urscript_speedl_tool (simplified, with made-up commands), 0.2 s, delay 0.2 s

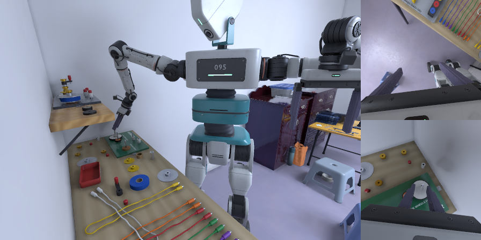R -465 417 1136, -52 85 0, 1 0 100, 39. L 412 197 490, 0 100 0, -96 0 28, 128. Base. Camera 515, -1 32 95, 100 3 0

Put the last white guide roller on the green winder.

right: speedl(in_tool([0.140, -0.030, 0.170, -0.21, 0.29, 0.31]), a=5)
right: rq_move(178)
left: speedl(in_tool([0.000, 0.000, 0.000, 0.00, 0.00, 0.00]), a=5)
left: rq_move(0)
set_base([0.000, 0.000, 0.00])
